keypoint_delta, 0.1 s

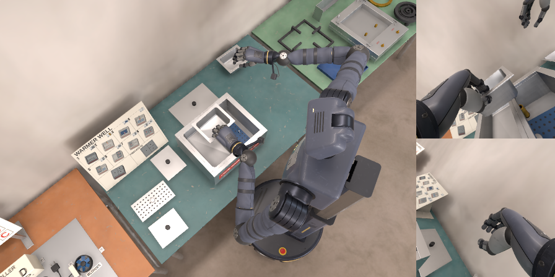R 78 1395 973, -64 75 17, -74 -66 12, 24, tips 15 28 124, 21 66 125, 4 66 125, -12 67 121, -27 69 109. L -16 1458 643, -41 78 47, 47 62 -62, 0, tips 17 -39 123, 22 -52 125, 8 -51 126, -12 -54 120, -28 -50 109. Base. Camera 1737, -5 92 38, 100 5 0

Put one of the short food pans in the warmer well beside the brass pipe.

R500500500504503499497497500t500499500i500500500m500500500r500500500l500500500 L524509546504504497500498503t503469483i497521490m497512493r500502499l501501499 B500500500
